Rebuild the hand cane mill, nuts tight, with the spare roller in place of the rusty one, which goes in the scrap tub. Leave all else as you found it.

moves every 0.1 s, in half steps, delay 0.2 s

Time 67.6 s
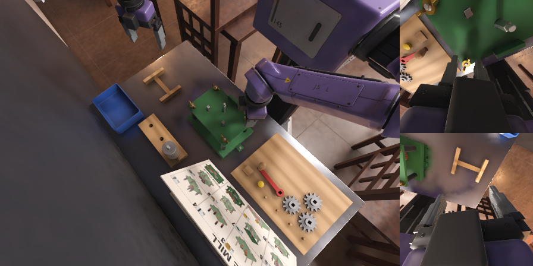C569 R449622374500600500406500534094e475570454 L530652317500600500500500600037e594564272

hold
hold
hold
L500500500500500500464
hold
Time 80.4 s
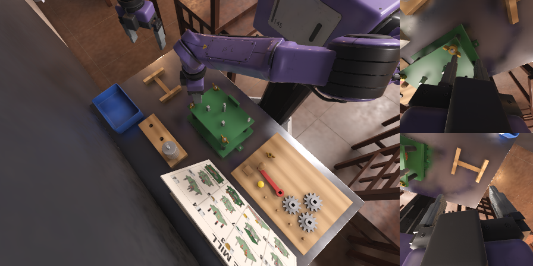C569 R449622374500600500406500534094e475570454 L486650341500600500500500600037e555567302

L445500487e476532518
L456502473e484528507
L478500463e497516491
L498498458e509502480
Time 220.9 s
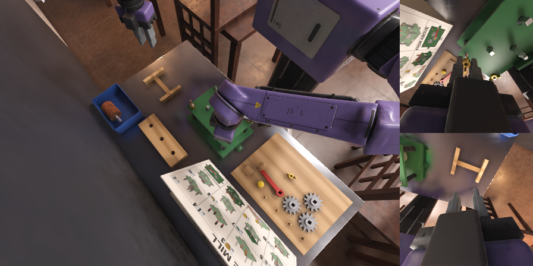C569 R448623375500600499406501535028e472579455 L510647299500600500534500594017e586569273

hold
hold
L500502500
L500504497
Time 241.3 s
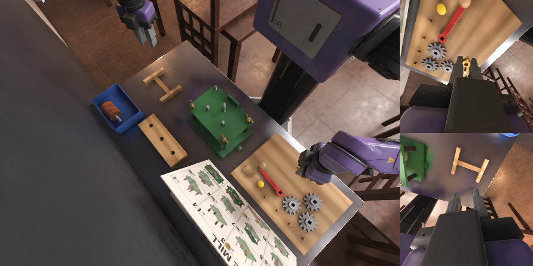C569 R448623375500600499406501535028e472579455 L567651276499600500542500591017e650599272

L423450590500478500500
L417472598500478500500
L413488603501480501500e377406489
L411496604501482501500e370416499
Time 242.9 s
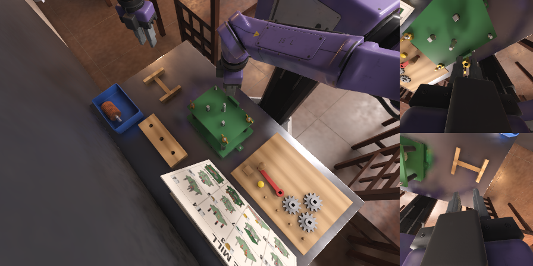C569 R448623375500600499406501535028e472579455 L511638340501600500505500600017e570558290

L476556530e462526524
L491544511e480518508
L497526503e492510500
Le496504499
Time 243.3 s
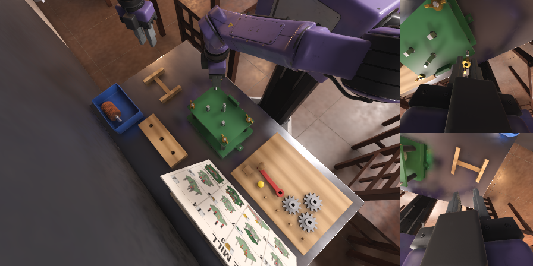C569 R448623375500600499406501535028e472579455 L504645349501600500501500600017e562562296

hold
hold
hold
hold
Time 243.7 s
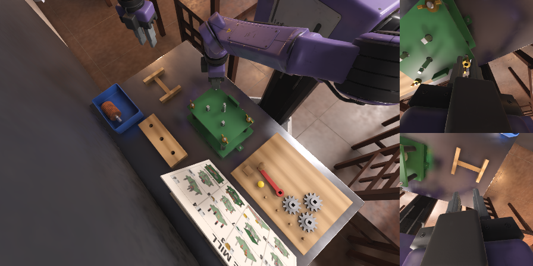C569 R448623375500600499406501535028e472579455 L504648349500600500501500600017e561563296

L501504499499498501500
L501508499
L501512501
L500514500
L500514500
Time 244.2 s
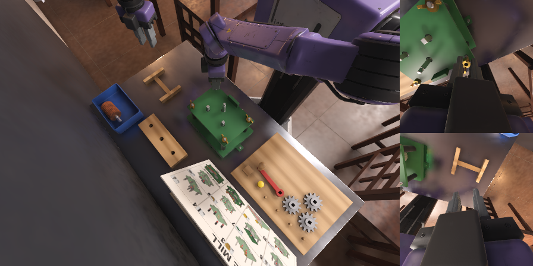C569 R448623375500600499406501535028e472579455 L504649349500600500500500600017e561563296

L500514500
L501514501
L501514501500508500500
L501510501500546500500e496528482
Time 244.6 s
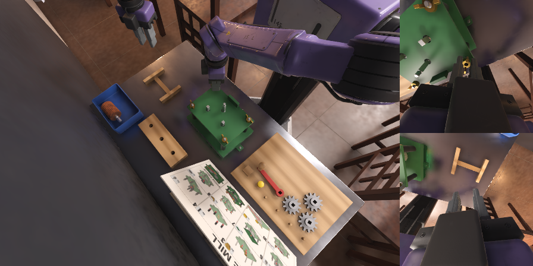C569 R448623375500600499406501535028e472579455 L504651349500600500500500600017e560564297

L500504500500590500500e496546470
L501502501501624499500
L501502501501638499500e495562466
L501502501501642499500
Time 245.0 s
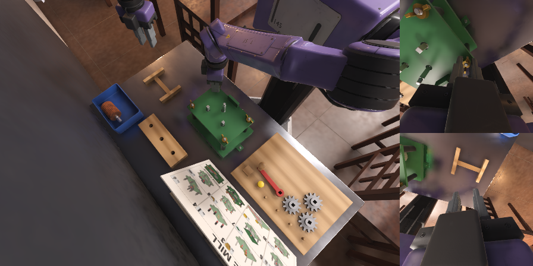C569 R448623375500600499406501535028e472579455 L504652349500600500531501595017e559570293

L501502501503634500500e496560473
L501502501501596501500
hold
L501502501500518500500
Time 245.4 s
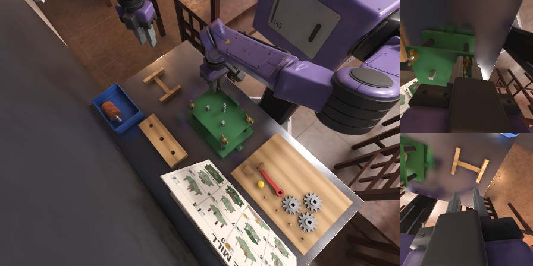C569 R448623375500600499406501535028e472579455 L504652349500600500590500544017e559579289

hold
hold
hold
L500500500500500500500
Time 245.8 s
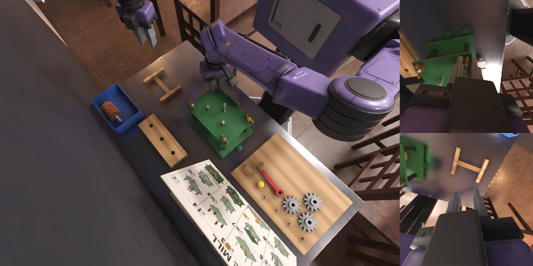C569 R448623375500600499406501535028e472579455 L504652349500600500595500531017e559580288

hold
hold
hold
L500500500500500500519
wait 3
L501498501
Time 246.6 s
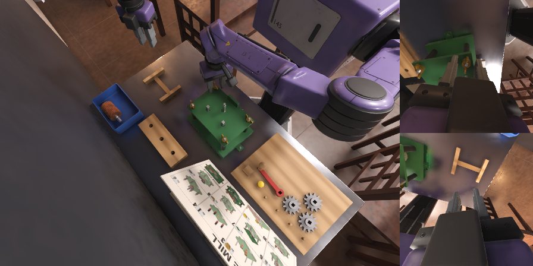C569 R448623375500600499406501535028e472579455 L503652349500600500595500531036e559580288

L501492501
L506486503500502500500
L510486504
L510488513499500499500
L501494530499492499500
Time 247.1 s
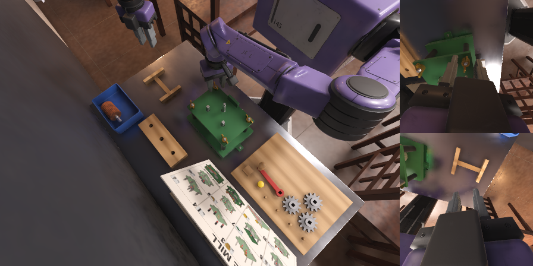C569 R448623375500600499406501535028e472579455 L504651350500600500595500531036e559578288

L498498544500486500500
L505500548500482500500
L518500538500480500500e491488517
L532500521500480500500
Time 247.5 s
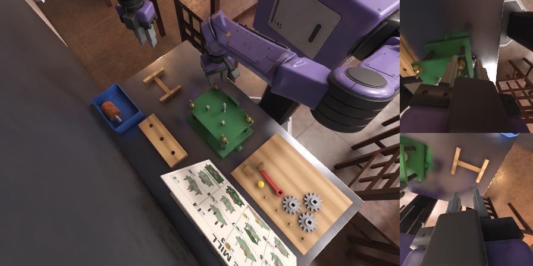C569 R448623375500600499406501535028e472579455 L505650356500600500593500537036e557576293

L541500502501480499500
L545500481501480499500
L540500466501480499500
L527500454500480500500e536496462
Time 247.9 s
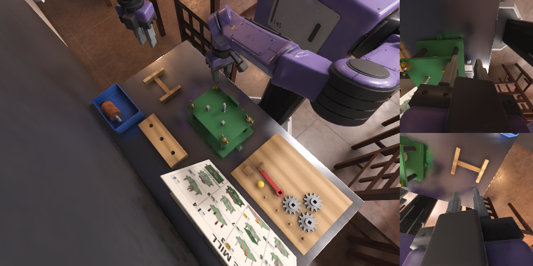C569 R448623375501600499406501535028e472579455 L510650357500600500588500548036e558573292

L515500449500480500500e533496468
L496500453500480500500e523500478
L479500467500480500500e507500493
L462500484499480499500
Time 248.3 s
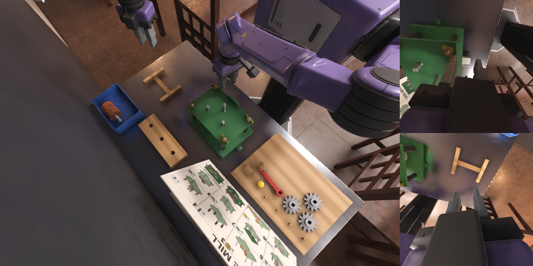C569 R449623375500600499406501535028e472579455 L514650350500600500582500558036e564572286

L453500501499480499500
L449500519500480500500
L450500535500480500500
L460500551501482501500e461500549
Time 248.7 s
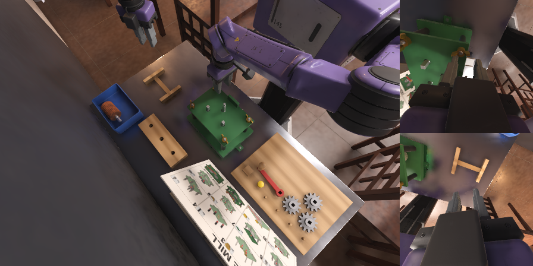C569 R449622375500600499406501535028e472579455 L507650349501600500574500567036e561572289

L473500555499482501500e469498545
L495502549500482503500
L515500538501480501500
L534500523501480501500
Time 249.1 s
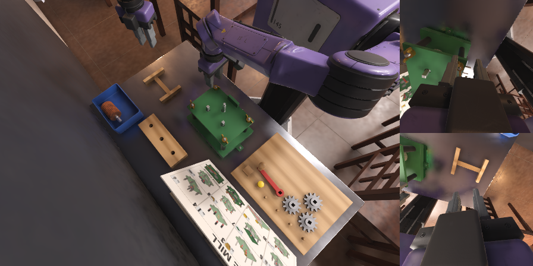C569 R448623375501600499406501535028e472579455 L502650357500600500566500575037e555572297

L544500507500480500500
L551500489500480500500
L548500475500480500500e531484469
L538500462501480499500
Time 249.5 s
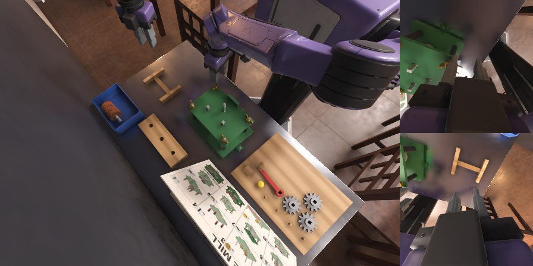C569 R448623375501600499406501535028e472579455 L508650359499600500557500582036e557568297

L522500456501480499500
L500500458500480500500
L480500469499482499500
L462500478499480499500
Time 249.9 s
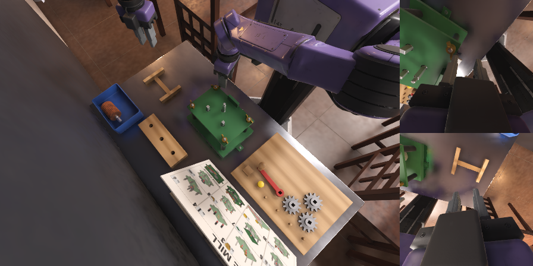C569 R449622375500600499406501535028e472579455 L512650353500600501547499588035e563566292

L448500493499480499500
L439500507500480500500e469512531
L439500521499480501500e464512538
L450502535499480501500
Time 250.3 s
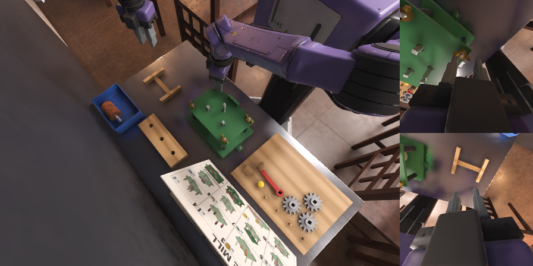C569 R449622375500600499406501535028e472579455 L505650351501600500536500593036e560567295

L467502541499482501500
L491500542501482501500
L514498537501482501500
L534498529501480501500
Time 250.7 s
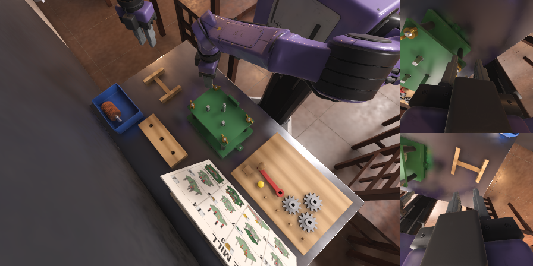C569 R448623375500600499406501535028e472579455 L499651357501600499525500597037e555567302

L547500516500480500500
L554500500500480500500e524476485
L552500488500480500500
L540500472500480500500
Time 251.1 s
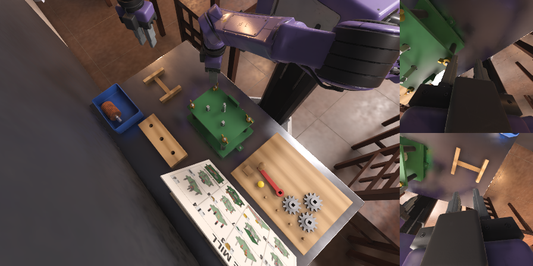C569 R448623375501600499406501535028e472579455 L505651360500600500514500599036e557563303

L523500469501482499500
L509500477
hold
hold
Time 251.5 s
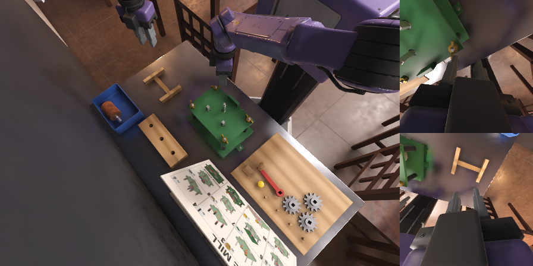C569 R448623375500600499406501535028e472579455 L510651356500600501503499600035e561561299

hold
hold
L494500483499494501500
L486500472499486501500
L468500467500482500500
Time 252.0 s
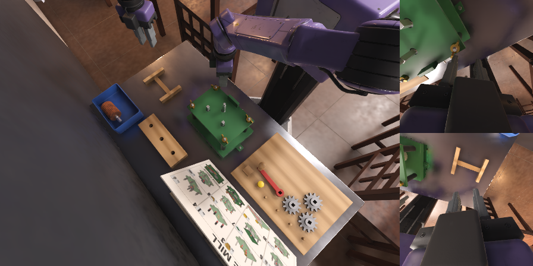C569 R448623375500600499406501535028e472579455 L510651356500600501503499600035e561560299

L451500473499480499500e486514506
L441502485499480499500
L436502501499480501500
L443502517499482501500
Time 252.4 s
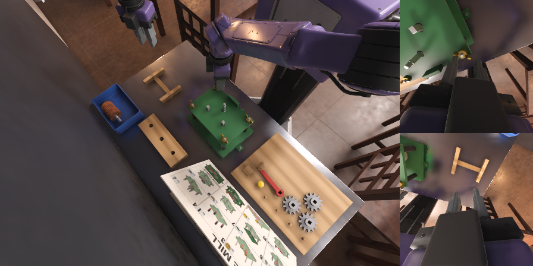C569 R449622375500600499406501535028e472579455 L505651351500600500492500600036e560562299

L462500529500482503500
L486498537501482501500
L505498540501480501500
L527500538500480500500e501484518
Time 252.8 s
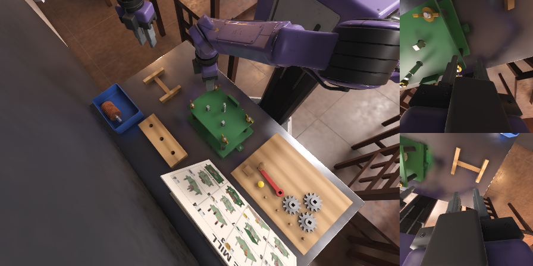C569 R448623375500600499406501535028e472579455 L496651354500600500481500598037e556563305

L541500533500480500500
L551500520500480500500
L554500506500480500500
L544498485500480500500
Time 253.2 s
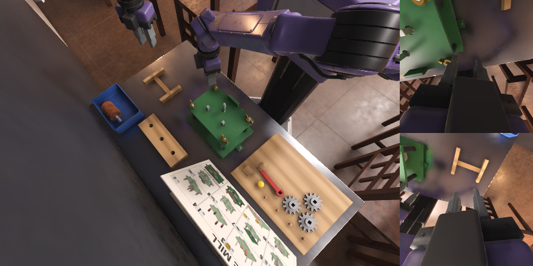C569 R448623375501600499406501535028e472579455 L500651360500600500470500595036e557560308

L530500471500480500500
L509500460500480500500
L490500456500480500500e510502479
L472500455500480500500
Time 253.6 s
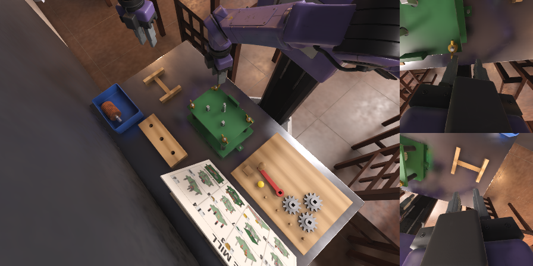C569 R448623375500600499406501535028e472579455 L507651358500600500459500591035e561555306

L457500456500480500500
L447500468500480500500
L446502485499482499500
L473502498
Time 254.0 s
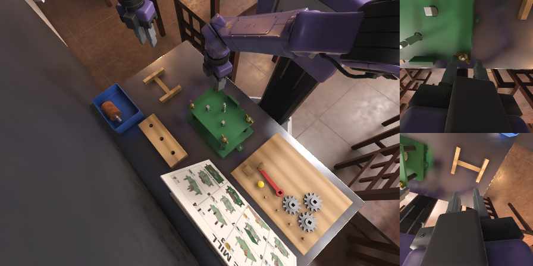C569 R449622375500600499406501535028e472579455 L502651350499600500448499585036e560557304

L503500503
L527500502
L537502500e517488486
L533512499
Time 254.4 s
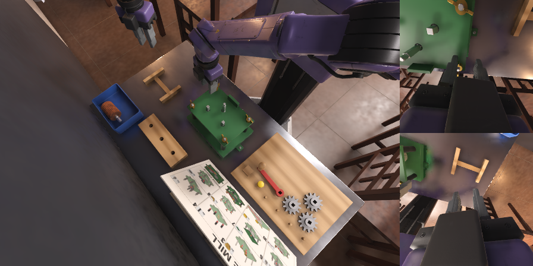C569 R448623375501600499406501535028e472579455 L498651350500600500442501582036e559557306

L521518499
L510516501
hold
hold
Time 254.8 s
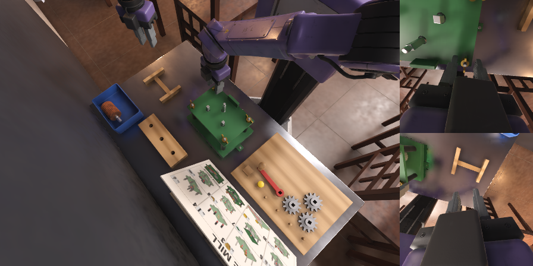C569 R448623375500600499406501535028e472579455 L503653349500600500442500582036e560557304

L501500499
hold
hold
hold
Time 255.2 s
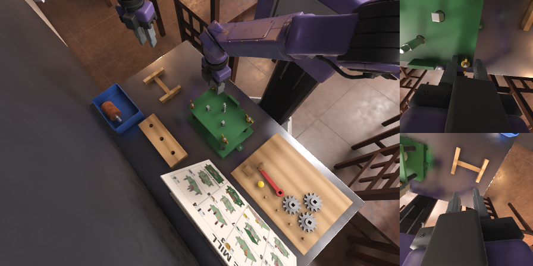C569 R448623375500600499406501535028e472579455 L504654350500600500442500582036e560557304

L500500500500500500464
hold
hold
hold
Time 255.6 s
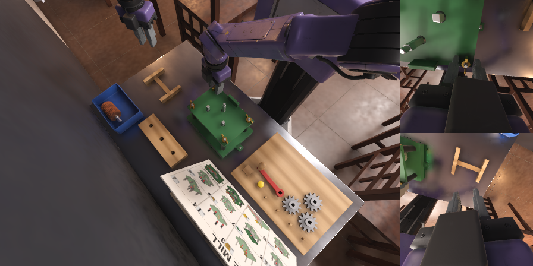C569 R448623375500600499406501535028e472579455 L504654349500600500442500582017e560557304

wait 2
L500500500501506501500
L500500500501538501500
L500500500501576501500e496532467
L500500500500602500500
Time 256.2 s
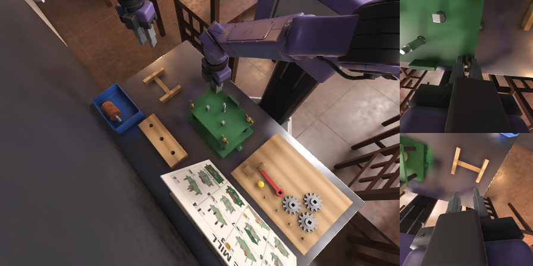C569 R448623375500600499406501535028e472579455 L504654349500600500447500585017e560557304

L500500500501610499500e493550456
L499500501501602499500
L499500501500588500500
L499500501501576501500e496534476
